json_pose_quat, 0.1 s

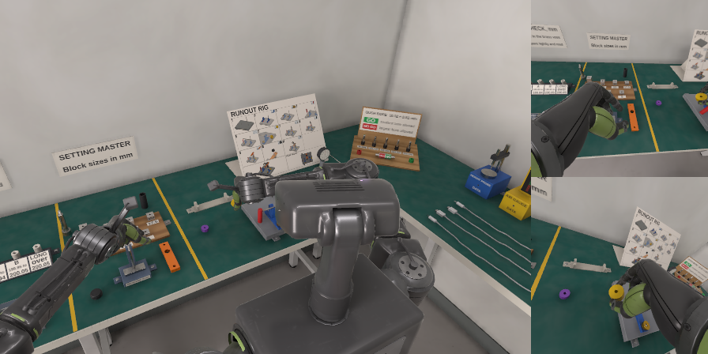R 595 -88 137, 30 6 -95, 86 -45 24, 15, tips 15 26 124, 16 66 125, 6 46 63, -10 42 56, -22 42 51. L 497 221 203, 16 -61 -77, -97 -25 -1, 11, tips 15 -29 124, 15 -65 125, 7 -44 74, -10 -40 66, -21 -39 60. Base. Camera -264 292 882, 72 -40 -57, -48 -88 2
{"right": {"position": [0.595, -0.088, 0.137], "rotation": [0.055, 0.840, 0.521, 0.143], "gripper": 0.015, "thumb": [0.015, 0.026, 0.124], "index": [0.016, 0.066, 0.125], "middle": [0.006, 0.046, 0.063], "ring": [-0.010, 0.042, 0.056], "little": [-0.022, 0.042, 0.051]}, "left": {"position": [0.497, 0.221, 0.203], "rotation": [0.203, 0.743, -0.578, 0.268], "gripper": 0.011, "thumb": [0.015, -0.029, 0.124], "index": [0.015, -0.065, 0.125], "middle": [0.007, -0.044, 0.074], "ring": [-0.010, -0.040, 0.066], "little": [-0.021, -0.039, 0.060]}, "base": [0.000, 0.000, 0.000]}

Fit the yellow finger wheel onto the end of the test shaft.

{"right": {"position": [0.595, -0.138, 0.138], "rotation": [0.102, 0.821, 0.558, 0.070], "gripper": 0.000, "thumb": [0.017, 0.046, 0.117], "index": [0.019, 0.045, 0.118], "middle": [0.006, 0.046, 0.062], "ring": [-0.010, 0.043, 0.056], "little": [-0.022, 0.042, 0.050]}, "left": {"position": [0.498, 0.221, 0.203], "middle": [0.007, -0.044, 0.073], "ring": [-0.010, -0.041, 0.065]}}
